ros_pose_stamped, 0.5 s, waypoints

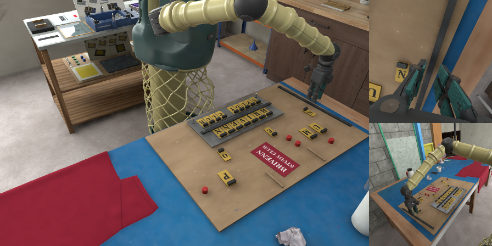R 787 79 65, 0 1 -100, 23 97 1, 28. Base. Camera 1056 -1213 845, -50 58 -64, 76 65 0
pose: {position: {x: 0.7871, y: 0.0791, z: 0.0654}, orientation: {x: -0.113, y: -0.994, z: -0.003, w: 0.002}}
gripper: {position: 0.0278}
base: {forward: 0.0000, left: 0.0000, turn_left: 0.000}

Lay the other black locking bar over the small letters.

pose: {position: {x: 0.7887, y: 0.0801, z: 0.0261}, orientation: {x: -0.113, y: -0.994, z: -0.003, w: 0.002}}
